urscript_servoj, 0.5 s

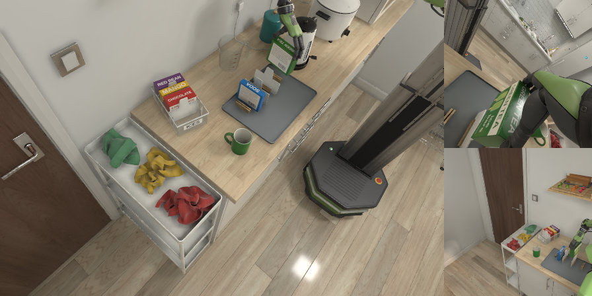R joints -61 107 46 81 29, 351 -602 270, 21 -2 -98, 11 99 0, 96, tips 15 -22 117, 22 117 117, 5 116 120, -13 112 118. Torso joints 878. Base. Camera 1315 -250 1049, -45 -26 -85, -63 77 10
servoj([-1.0619, 1.8656, 0.8054, 1.4167, 0.5005])
rq_move(0)
set_thumb([0.015, -0.022, 0.117])
set_index([0.022, 0.117, 0.117])
set_middle([0.005, 0.116, 0.120])
set_ring([-0.013, 0.112, 0.118])
set_torso([0.878])
set_base([0.000, 0.000, 0.0000])

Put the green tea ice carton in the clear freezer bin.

servoj([-1.0596, 1.8676, 0.8058, 1.4169, 0.5036])
set_thumb([0.013, -0.016, 0.119])
set_index([0.021, 0.104, 0.122])
set_middle([0.005, 0.108, 0.122])
set_base([0.131, -0.001, -0.0112])
